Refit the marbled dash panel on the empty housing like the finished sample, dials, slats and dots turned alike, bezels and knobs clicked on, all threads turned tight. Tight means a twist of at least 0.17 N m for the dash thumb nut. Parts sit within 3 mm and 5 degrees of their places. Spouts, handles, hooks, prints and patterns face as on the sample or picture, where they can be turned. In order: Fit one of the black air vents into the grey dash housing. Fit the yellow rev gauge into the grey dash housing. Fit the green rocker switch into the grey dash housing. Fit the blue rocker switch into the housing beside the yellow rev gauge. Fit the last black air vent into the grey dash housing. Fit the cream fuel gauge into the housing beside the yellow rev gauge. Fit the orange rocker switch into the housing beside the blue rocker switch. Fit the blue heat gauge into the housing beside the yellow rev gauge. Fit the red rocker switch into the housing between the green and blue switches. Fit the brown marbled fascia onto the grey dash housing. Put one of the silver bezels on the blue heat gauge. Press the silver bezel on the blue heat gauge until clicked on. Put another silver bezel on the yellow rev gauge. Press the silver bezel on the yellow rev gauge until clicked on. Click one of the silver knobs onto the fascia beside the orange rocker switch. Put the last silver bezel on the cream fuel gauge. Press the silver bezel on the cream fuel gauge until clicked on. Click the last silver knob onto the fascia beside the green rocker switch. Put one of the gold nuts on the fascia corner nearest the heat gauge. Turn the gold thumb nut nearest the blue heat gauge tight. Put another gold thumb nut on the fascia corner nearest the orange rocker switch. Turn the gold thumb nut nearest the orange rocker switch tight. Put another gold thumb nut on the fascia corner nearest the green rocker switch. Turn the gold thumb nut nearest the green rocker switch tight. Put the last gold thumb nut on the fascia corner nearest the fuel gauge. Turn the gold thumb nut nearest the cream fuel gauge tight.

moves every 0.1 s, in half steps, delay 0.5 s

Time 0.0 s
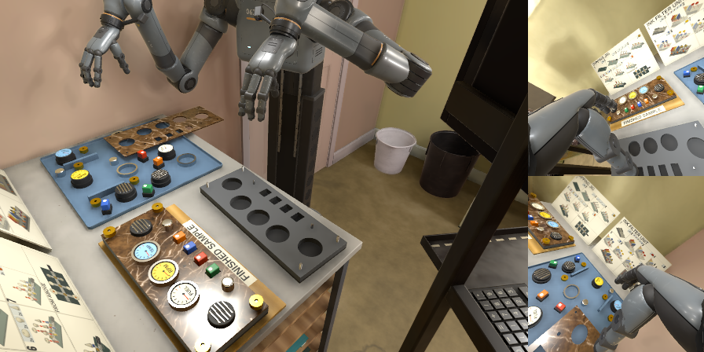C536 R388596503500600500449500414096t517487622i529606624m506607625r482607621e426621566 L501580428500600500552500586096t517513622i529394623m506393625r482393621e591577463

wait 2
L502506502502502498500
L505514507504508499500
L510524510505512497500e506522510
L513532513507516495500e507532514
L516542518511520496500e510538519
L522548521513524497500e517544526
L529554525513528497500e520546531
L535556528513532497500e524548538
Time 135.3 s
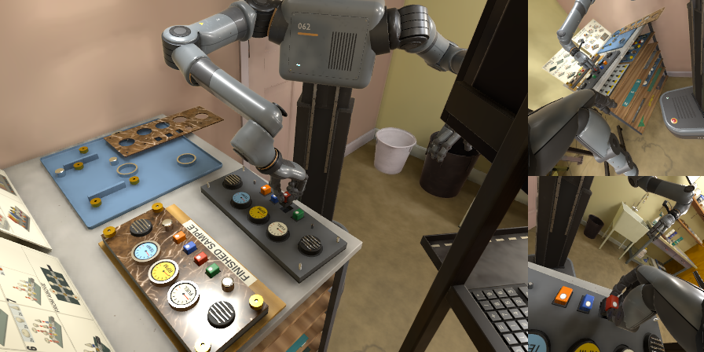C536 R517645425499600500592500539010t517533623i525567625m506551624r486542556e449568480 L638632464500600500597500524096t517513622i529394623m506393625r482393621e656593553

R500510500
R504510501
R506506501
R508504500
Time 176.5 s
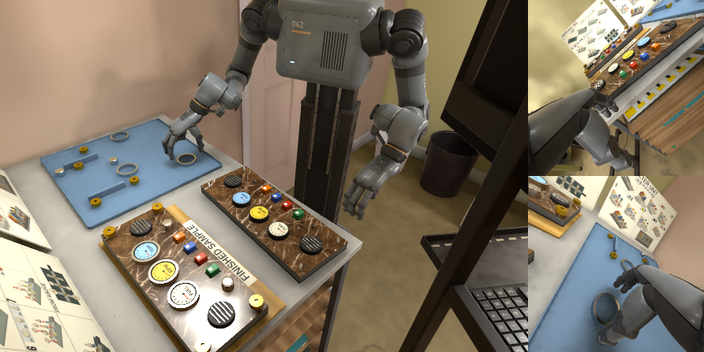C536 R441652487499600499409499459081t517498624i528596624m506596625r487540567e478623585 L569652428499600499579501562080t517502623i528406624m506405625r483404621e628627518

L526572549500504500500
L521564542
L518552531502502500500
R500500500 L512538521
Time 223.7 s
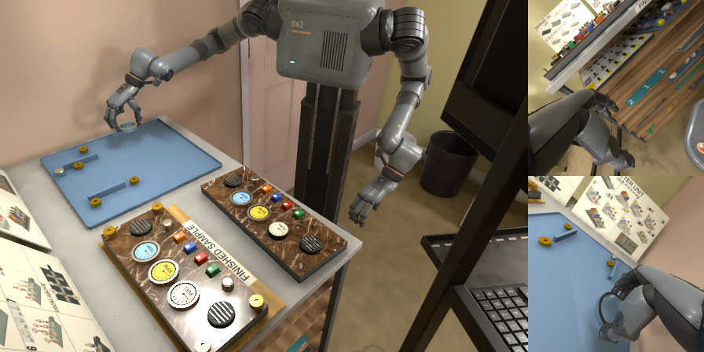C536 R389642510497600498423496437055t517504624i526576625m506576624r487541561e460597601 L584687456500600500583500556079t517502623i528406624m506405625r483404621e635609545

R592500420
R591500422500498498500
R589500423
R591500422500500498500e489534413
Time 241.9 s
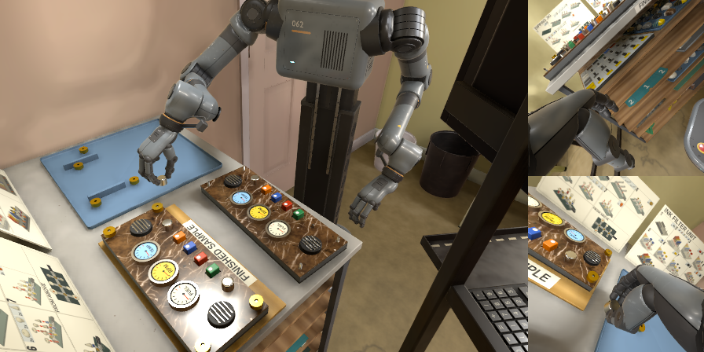C536 R437641438500600501423501437017t517529623i525564624m506562624r486543557e445612542 L584687456500600500583500556079t517502623i528406624m506405625r483404621e635609545

R621500463e558506431
R621500463e562502432
R619500463e568498433
R619500463e572494436
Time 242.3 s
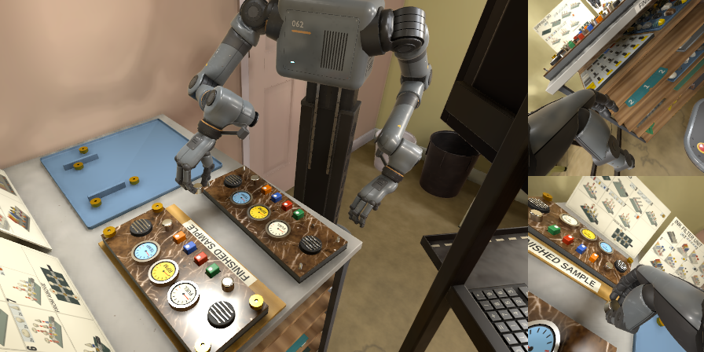C536 R463641429500600501423501436017t517529623i525564624m506562624r486543557e453617528 L584687456500600500583500556079t517502623i528406624m506405625r483404621e635609545

R621500463e575488439
R616500464e578482444
R601500469e570480454
R583500475e550474460
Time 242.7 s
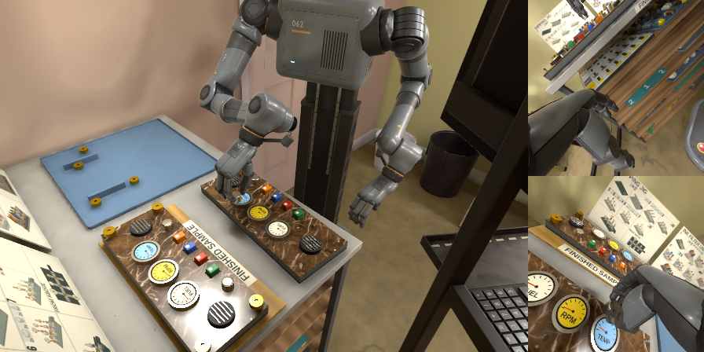C536 R489641421500600501423500436017t517529623i525564624m506562624r486543557e465618513 L584687456500600500583500556079t517502623i528406624m506405625r483404621e635609545

R566500482e531470464
R551500485e519470469
R537504490e513476476
R526508492e510484484
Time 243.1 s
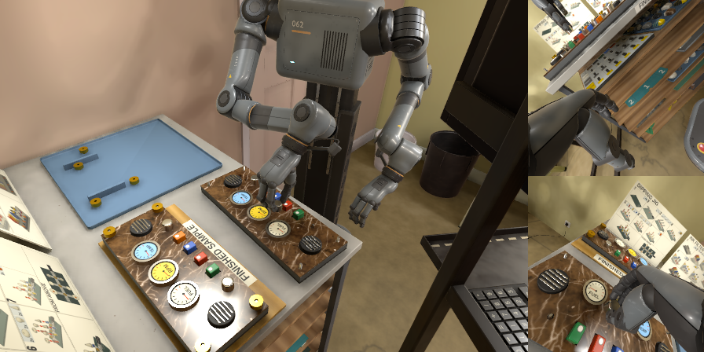C536 R514641413500600501423500437017t517529623i525564624m506562624r486543557e482616500 L584687456500600500583500556079t517502623i528406624m506405625r483404621e635609545

R515512495t502518494i499491497m500490496e504490491
R509512498t501517495m500491496e497492493
R502508498e493492492
R502504498e493492494
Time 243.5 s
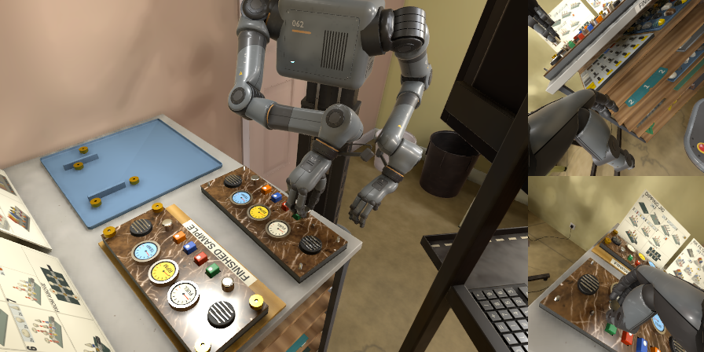C536 R530641409500600501423500437017t517529623i525564624m506562624r486543557e490610492 L584687456500600500583500556079t517502623i528406624m506405625r483404621e635609545

Re497494497
hold
R500500502
hold
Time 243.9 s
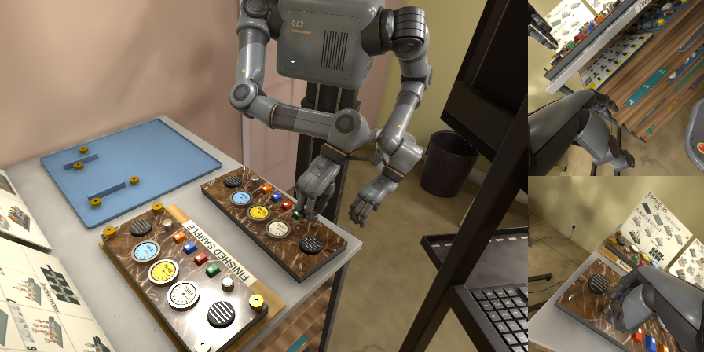C536 R534644407500600501423500437017t517529623i525564624m506562624r486543557e491607489 L584687456499600500583500556079t517502623i528406624m506405625r483404621e635609545

hold
hold
R500506500
R500514500e495494495
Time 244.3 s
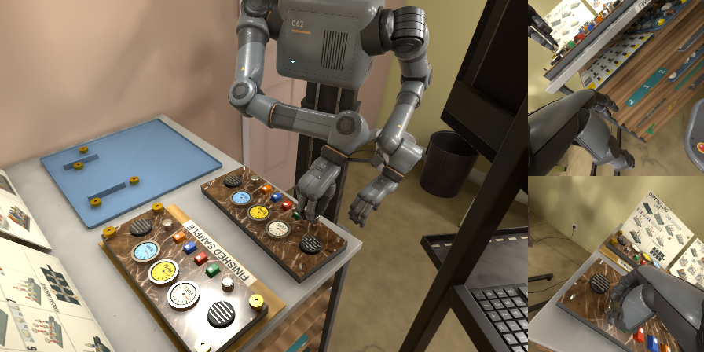C536 R534644407500600500423500436017t517529623i525563624m506562624r486543557e490605488 L584687456499600500583500556079t517502623i528406624m506405625r483404621e635609545

R502514500e492490492
R500510498e491490494
R496508499
R494508501
R498506502
R502506500e495492495
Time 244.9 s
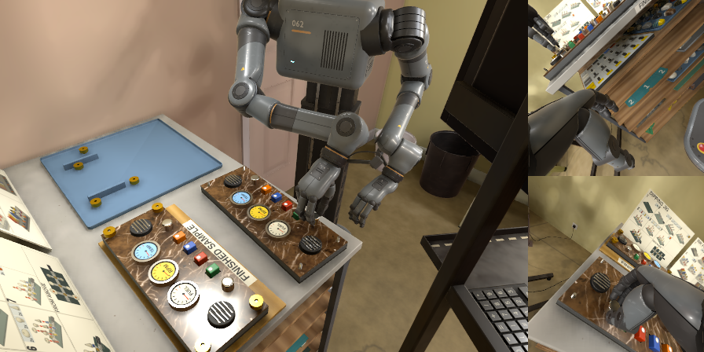C536 R534646408500600501423500437017t517529623i525563624m506562624r486543557e490605488 L584687456499600500583500556079t517502623i528406624m506405625r483404621e635609545

hold
hold
hold
hold
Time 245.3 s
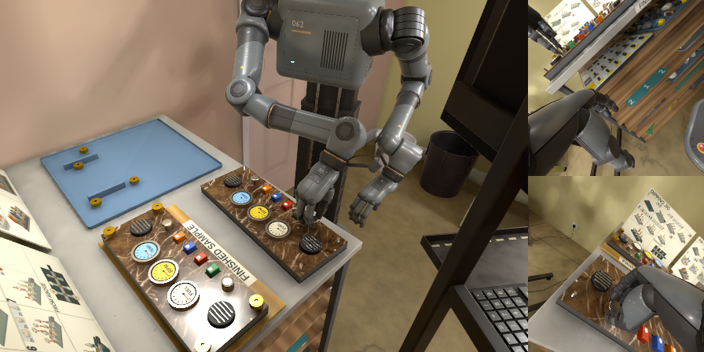C536 R533648407500600500423500437017t517529623i525563624m506562624r486543557e488604488 L584687456499600500583500556079t517502623i528406624m506405625r483404621e635609545

hold
R500502500t503524492i499489497m500488495
R500508500t504525491i499488496m500487494
R500514500t504526491i499486496m500486494
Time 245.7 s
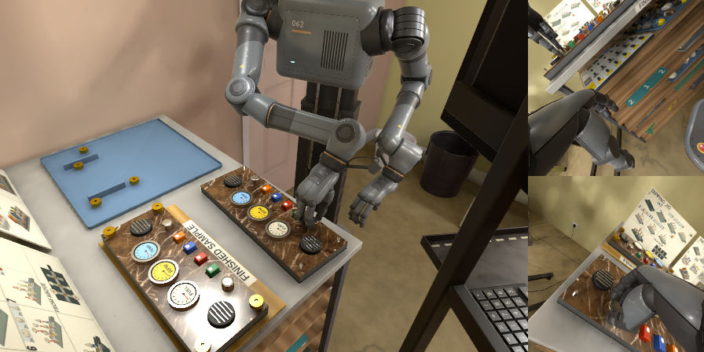C536 R534649407500600500423500437017t517529623i525563624m506562624r486543557e488603487 L584687456499600500583500556079t517502623i528406624m506405625r483404621e635609545

R500518500
R500524502t503528490i499485495m500485494
R500530502t504532487i499484494m500484493
R500534500t504535484i499482493m500482491e500502500
R500534500t504537483e497498497
R500532500e495496497
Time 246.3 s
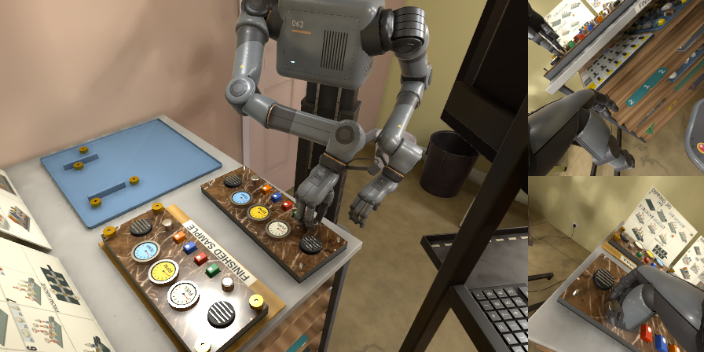C536 R534650407500600500423500437017t517529623i525563624m506561624r486543557e488604487 L584687456499600500583500556079t517502623i528406624m506405625r483404621e635609545

R500528500e495496497
R500518500
R500506500
R498498500
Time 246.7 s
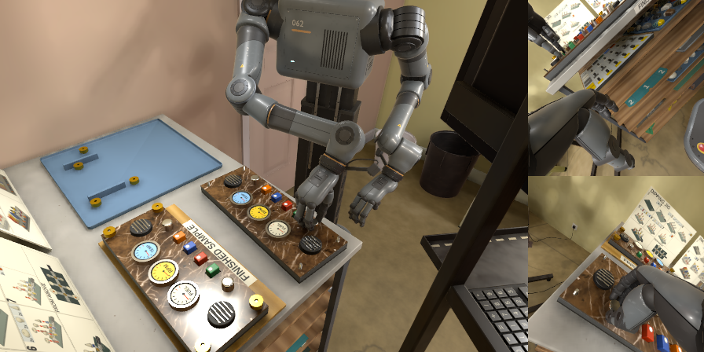C536 R534651407500600499423499437016t517529623i525563624m506561624r486543557e488603487 L584687457499600500583500556079t517502623i528406624m506405625r483404621e635609545

R500494500
R500492500
R500490500
hold
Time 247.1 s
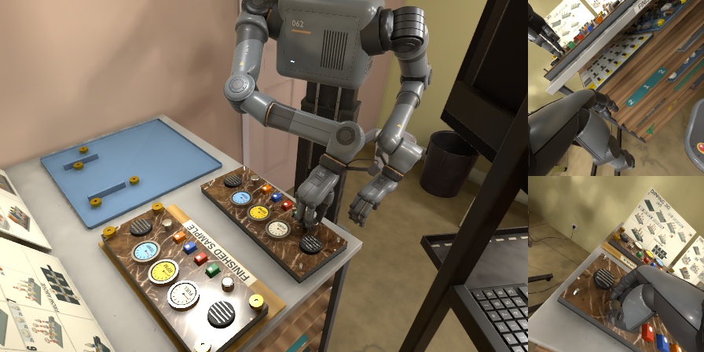C536 R534651407500600499423499437016t517530623i525563624m506562624r486543557e487601486 L584687457499600500583500556079t517502623i528406624m506405625r483404621e635609545

R500490500
hold
R500490502
hold
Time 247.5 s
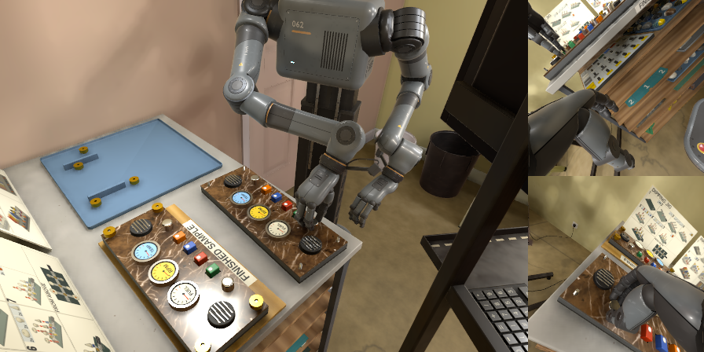C536 R534650407500600501423500437016t517530623i525563624m506561624r486543557e487601486 L584687456499600501583500556079t517502623i528406624m506405625r483404621e635609545

R500492502t503528489i499486495m500485493
R500494502t501510497i500495498m500495498
R502498502t500499500i500501500m500501500
Rt500499500i500501500m500501500
Rt500499500i500502500m500502500
R500496500t500498500i500502500m500502500
R500492500t500495500i500505500m500506500r500499501
R497484503t500490500i501511500m500512499r500499505
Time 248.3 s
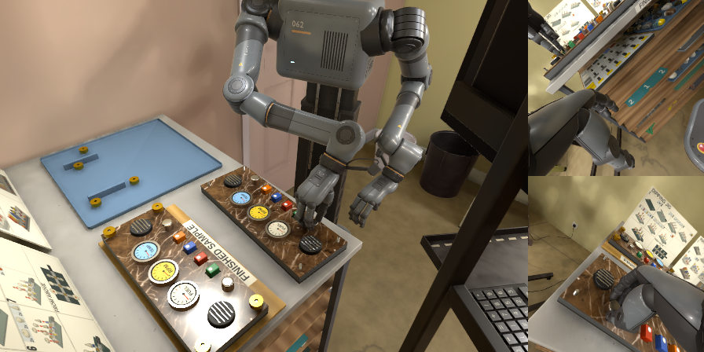C536 R534650407500600500423500437018t517529623i525564624m506562625r486543557e486601486 L584687456499600501583500556079t517502623i528406624m506405625r483404621e635609545

R489476506500502500500t500490500i501510500m500512499r500497507
R471470510500508500500m500508500r500498507
R449470519500512500500r500499505e454488504
R422478530500518500500e423474505
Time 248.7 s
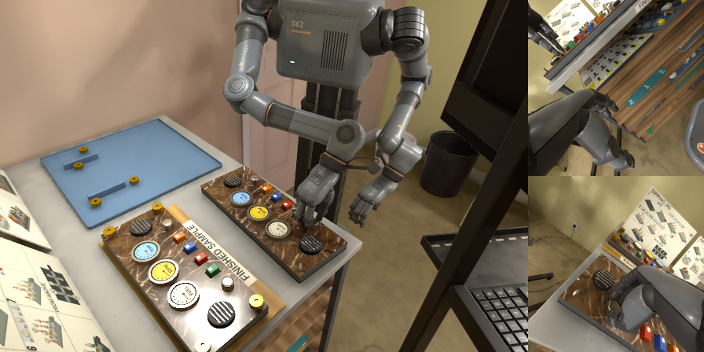C536 R534649407500600500423500437023t517527623i525567625m506565625r486543557e487601486 L584687456499600500583500556079t517502623i528406624m506405625r483404621e635609545

R402488538500524500500r500500502e413476515
R390496541502528500500e419494533
R386500544502528500500e426506545
R388500543502528500500
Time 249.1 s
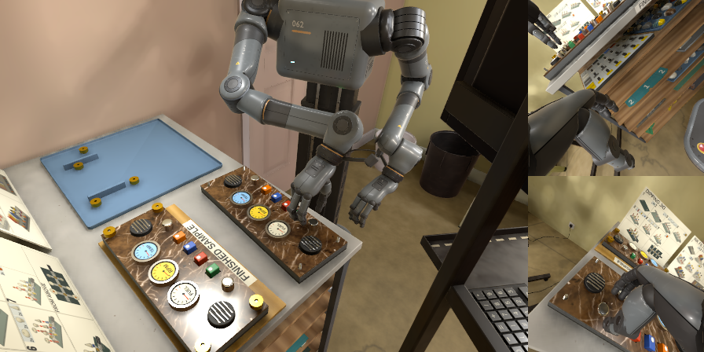C536 R530644409500600500420500439044t517517623i526577625m506578624r487540564e484601486 L584687456499600500583500556079t517502623i528406624m506405625r483404621e635609545

R392500542502526500500
R392502542502526500500
R388502543500528500500e444500557
R386500544500528502500e446494558
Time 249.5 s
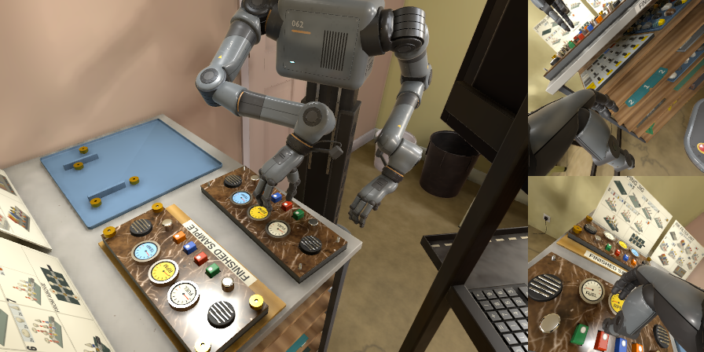C536 R509641417500600500411500454046t517516623i526578625m506578625r487540567e467598490 L584687456499600500583500556079t517502623i528406624m506405625r483404621e635609545

R388500545502528502500e450492559
R388500545502528500500
R388500543500528500500
R388500543500528500500
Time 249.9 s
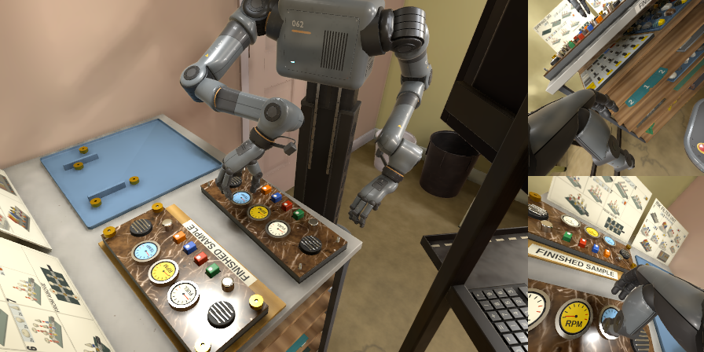C536 R485641426501600500404501473046t517516623i526578625m506578625r487540567e453600502 L584687456499600500583500556079t517502623i528406624m506405625r483404621e635609545

R388500543502528500500e467482554
R388500543502528500500e468476550
R388500543500528502500
R388500543500526502500
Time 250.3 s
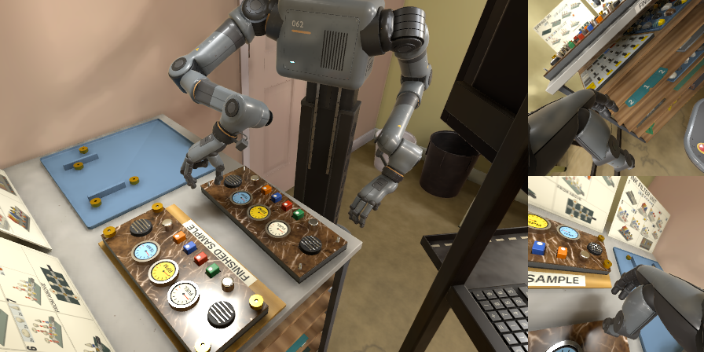C536 R461641436501600500400501494046t517516623i526578625m506578625r487540567e442599515 L584687456499600500583500556079t517502623i528406624m506405625r483404621e635609545

R390500541500526500500
R401506539500524500500e485482531
R415516534500522500500e489486522
R437526525500516502500
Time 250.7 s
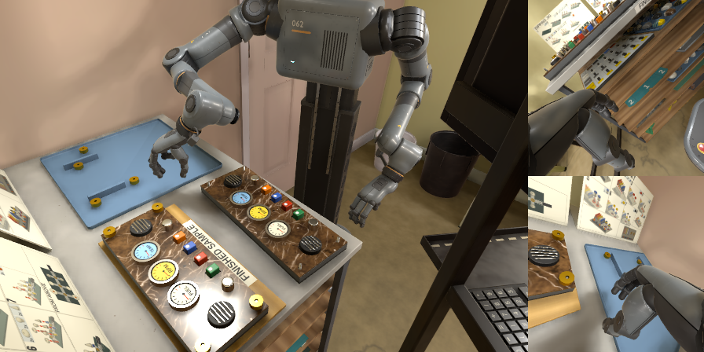C536 R436641445501600500401501515046t517516623i526578625m506578625r487540567e435595527 L584687456499600500583500556079t517502623i528406624m506405625r483404621e635609545

R460536516502510502500
R482536508
R496526501500502500500
R500514500
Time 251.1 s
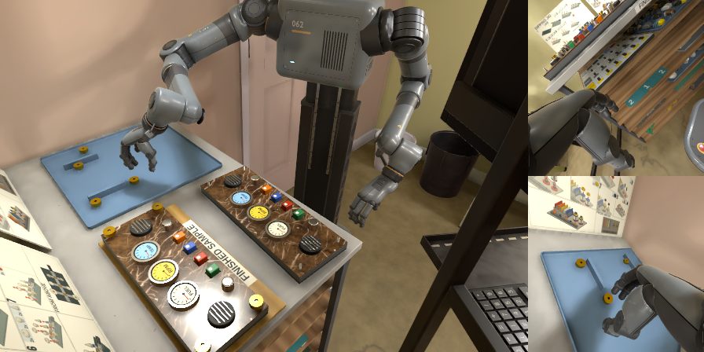C536 R414642454501600500406501533046t517516623i526578625m506578625r487540567e432592536 L584687456499600500583500556079t517502623i528406624m506405625r483404621e635609545

R500506500
hold
hold
hold
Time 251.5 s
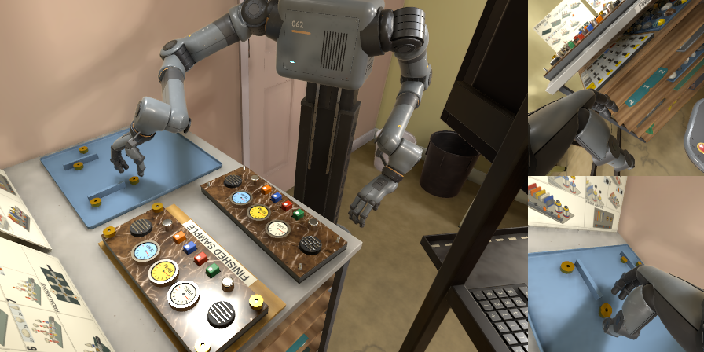C536 R406649457501600500408501539046t517516623i526578625m506578625r487540567e431593538 L584687456500600500583500556079t517502623i528406624m506405625r483404621e635609545

R502508502502500502500t500505500i500495500m500495500
R503520505501500504500
R502528502501500504500t500505500i500495500m500495500
R500530500t500504500i500495500m500495500
R500526500t500503500i500495500m500495500
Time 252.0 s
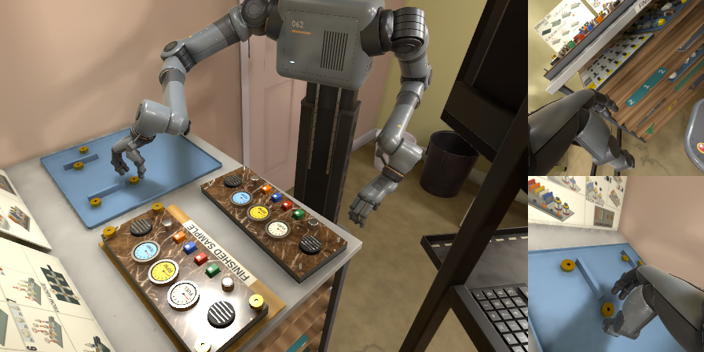C536 R406651457501600500408501539046t517516623i526578625m506578625r487540567e432593538 L584687456499600500583500556079t517502623i528406624m506405625r483404621e635609545

R500518502t500503500i500495500m500495500
R500510500t500503500i500495500m500495500
Rt500504500i500495500m500495500
Ri500495500m500495500
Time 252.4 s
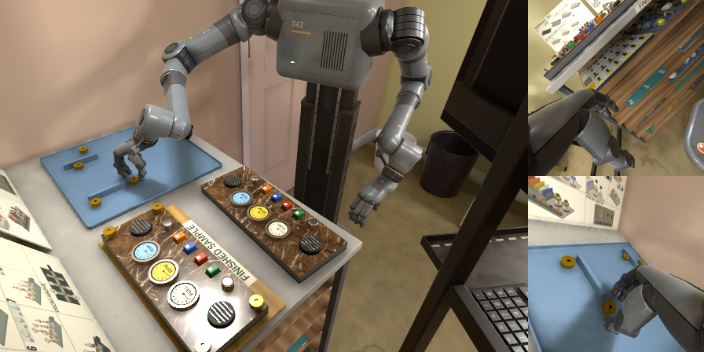C536 R406654458499600501408498539037t517520623i526573625m506573625r487540567e433595538 L584687456499600500583500556079t517502623i528406624m506405625r483404621e635609545

R500506502t500504500i500495500m500494500
Rt501505500i500495500m500494500
Rt501504499i500498499m500498499
Rt501512497i500496498m500496497r500500498
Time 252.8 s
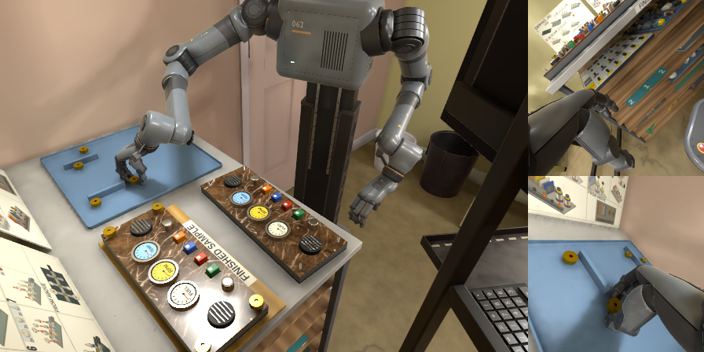C536 R406658457498600501408498539028t516523623i525567625m506567625r487540567e433596537 L584687456499600500583500556079t517502623i528406624m506405625r483404621e635609545

Rt502519495i499493497m500493496r500500497
Rt502521494i499491497m500492496
Rt502521495r500500497
Rm500492497r500500497
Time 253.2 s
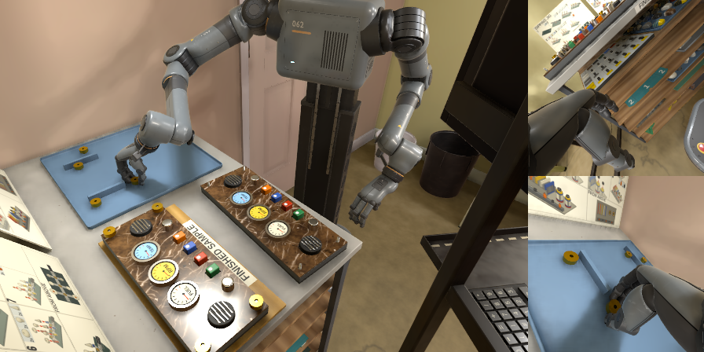C536 R406658457498600500408498539022t516524624i525562625m506561625r487540567e433596537 L584687456499600500583500556079t517502623i528406624m506405625r483404621e635609545

Rr500500497
R497502503r500500497
R497494503 L498500500
R497480503r500501497
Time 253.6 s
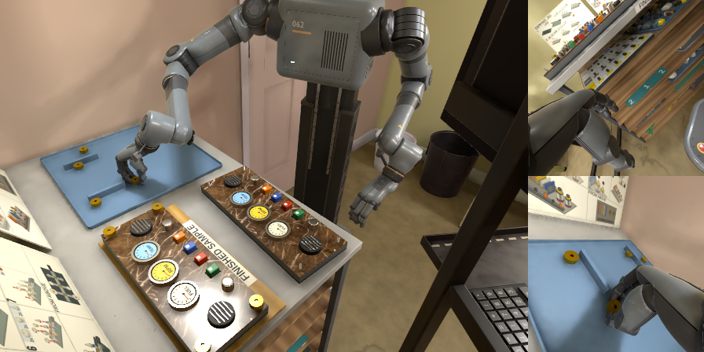C536 R407658457499600500408498539019t516525623i525561624m506561624r487540564e433596537 L584687456499600500583500556079t517502623i528406624m506405625r483404621e635609545

R500464498500498500500e491482502
R509448498500494500500e489476506
R519438496500486500500i499490497m500491496r500501499e487474511
R541446493502468500500e487476520
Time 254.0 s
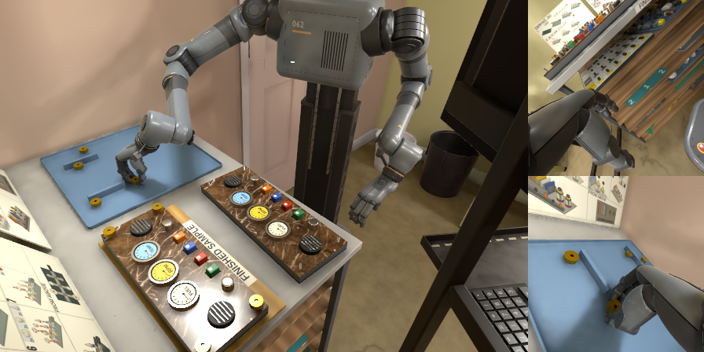C536 R407658457499600500408498539019t516526623i525561624m506561624r487540561e433596537 L584687456499600500583500556079t517502623i528406624m506405625r483404621e635609545

R562464489502450500500e488478526
R576482488500442500500
R581494487500438498500
R581498487500436498500
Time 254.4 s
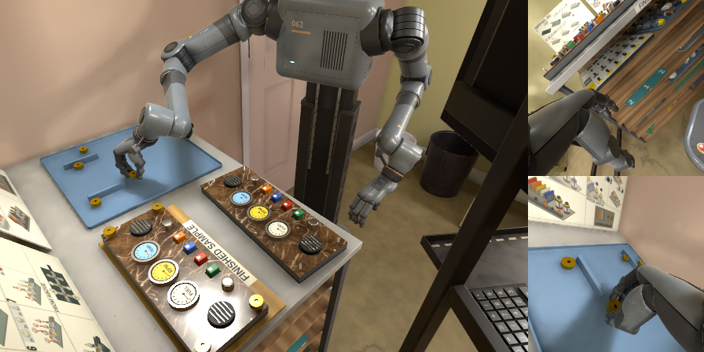C536 R407651458499600501407498538019t516526623i525562624m506561624r487541558e432593538 L584687456500600500583500556079t517502623i528406624m506405625r483404621e635609545

R581500487500436498500
R579500487500438498500e494484517
R581500485500438498500e495486513
R579498485500436498500e496486509
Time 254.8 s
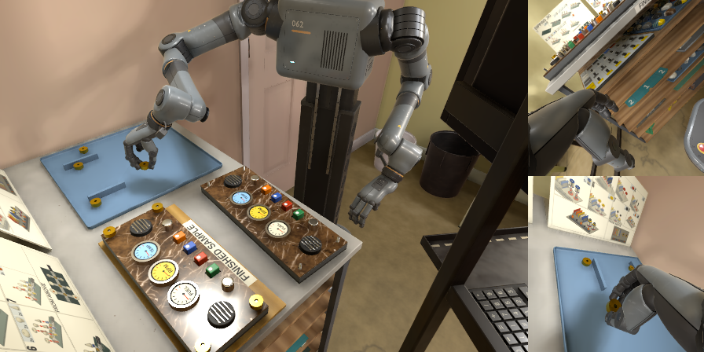C536 R419643456498600501400498506019t516526623i525562624m506561624r487542557e429589543 L584687456499600500583500556079t517502623i528406624m506405625r483404621e635609545

R579500487500438498500e496488507
R572500487500442498500
R566500488500448498500
R555504492500456498500
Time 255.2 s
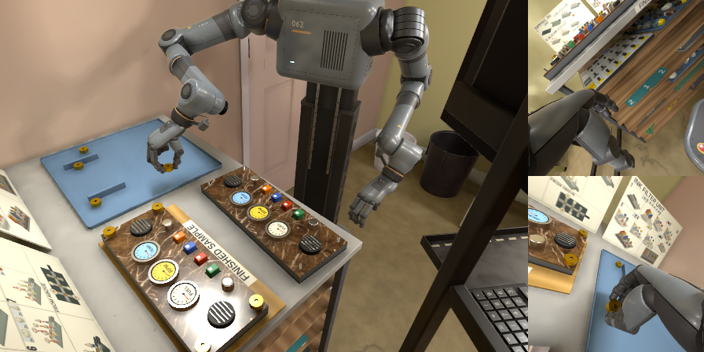C536 R436643453499600501408499460019t516526623i525562624m506561624r487542557e428586548 L584687456499600500583500556079t517502623i528406624m506405625r483404621e635609545

R543508493498466498500
R528512496498478498500
R517516498500488498500
R507512497500494500500
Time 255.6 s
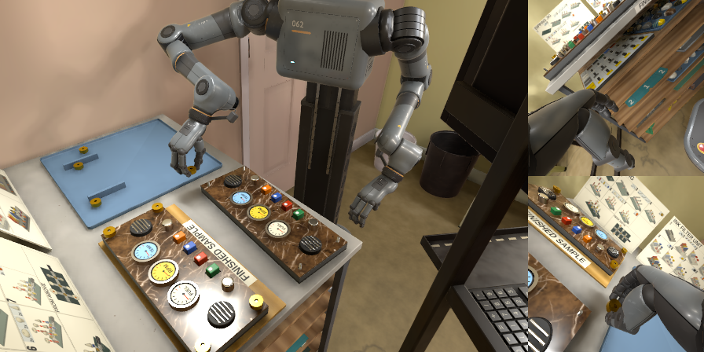C536 R453643450499600501436500423019t516526623i525562624m506561624r487542557e428584549 L584687456499600500583500556079t517502623i528406624m506405625r483404621e635609545

R502506498t501519494r500501499
hold
hold
hold
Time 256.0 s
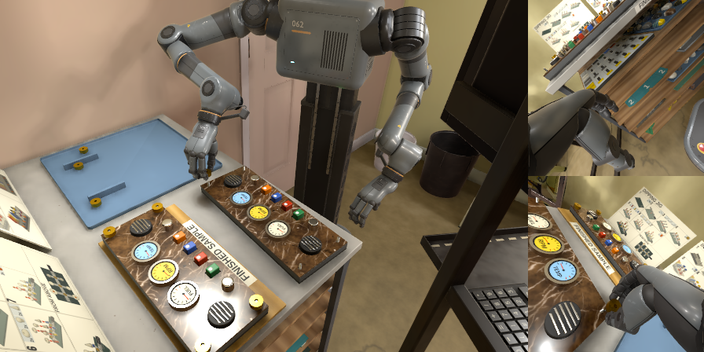C536 R463644448500600501458500409019t516526623i525562624m506561624r487542557e428584549 L584687456499600500583500556079t517502623i528406624m506405625r483404621e635609545

R500504500498500500500
R500508500496500501500
R500508502496500501500
R498506500
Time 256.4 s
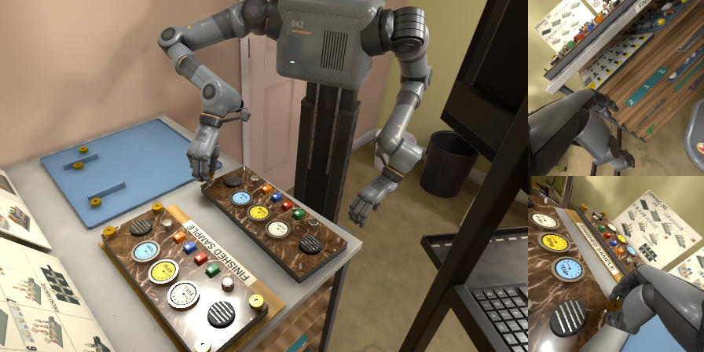C536 R464646448500600501461500408019t515526623i525562624m506561624r486543556e428585549 L584687456499600500583500556079t517502623i528406624m506405625r483404621e635609545

R497508497
R497510497
R498508500
R500506500
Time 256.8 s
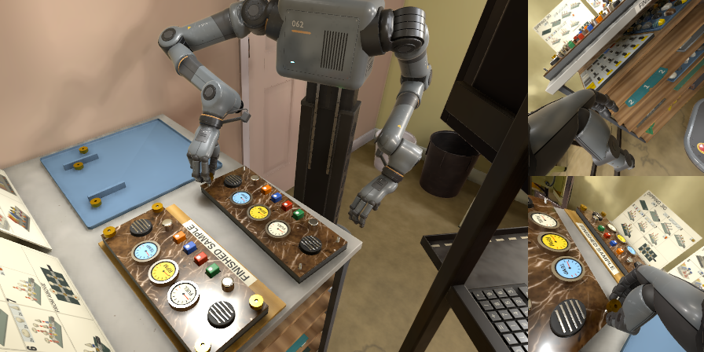C536 R464647448500600499461499408019t515526623i525562624m506561625r486543556e428586549 L584687456499600500583500556079t517502623i528406624m506405625r483404621e635609545

hold
hold
hold
R500504500502500498500t504528490i499486495m500487494
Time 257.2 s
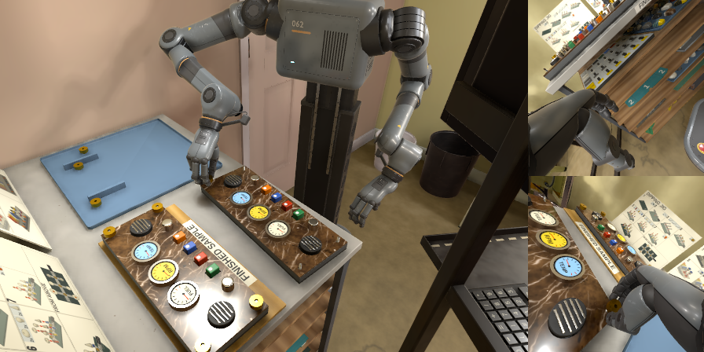C536 R463649448499600498461498408019t515527623i525562624m506561625r486543556e429587550 L584687456499600500583500556079t517502623i528406624m506405625r483404621e635609545

R500508500504502499500t505531488i499485494m500486493
R500508500504516499500i499484494m500485493
R500504500502532500500e508522481
R498500502500550500500
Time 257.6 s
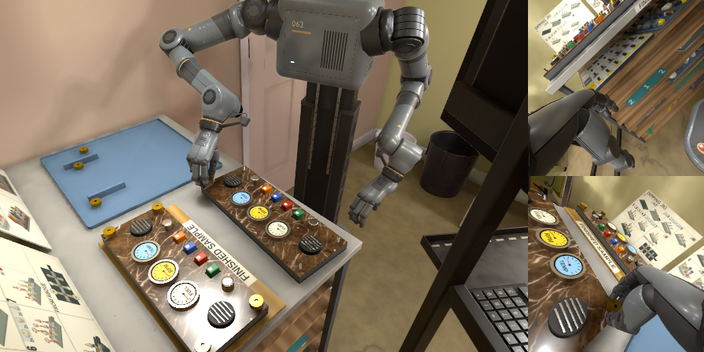C536 R463649448499600498461498408019t515527623i525562624m506561625r486543556e429587550 L584687456499600500583500556079t517502623i528406624m506405625r483404621e635609545

R498500502500564500500
R498500502502570500500
R498500502502568500500e531546452
R497502503500560500500
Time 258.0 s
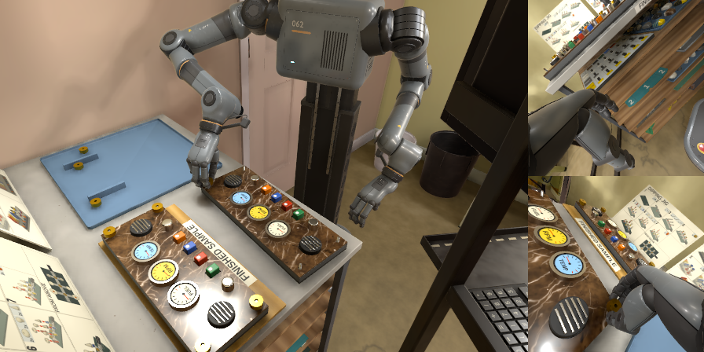C536 R463651448500600500457501410018t515527623i525562624m506561624r486543556e429589548 L584687456499600500583500556079t517502623i528406624m506405625r483404621e635609545

R499500504500548500500
R499500504502528500500
hold
hold
